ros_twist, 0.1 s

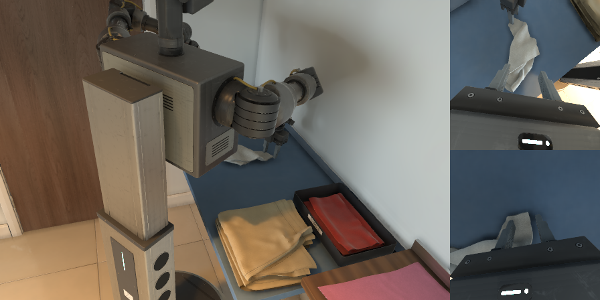R 583 -40 28, 0 6 -100, -5 -100 -6, 43. L 468 201 235, 8 -52 -85, -99 -15 0, 59. Base. Camera -611 -678 924, 67 49 -56, 62 -78 5

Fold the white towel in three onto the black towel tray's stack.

right_twist: {linear: {x: 0.000, y: 0.000, z: 0.000}, angular: {x: 0.00, y: 0.00, z: 0.00}}
right_gripper: {position: 0.043}
left_twist: {linear: {x: 0.000, y: 0.000, z: 0.000}, angular: {x: 0.00, y: 0.00, z: 0.00}}
left_gripper: {position: 0.059}
cmd_vel: {linear: {x: 0.000, y: 0.000}, angular: {z: 0.00}}
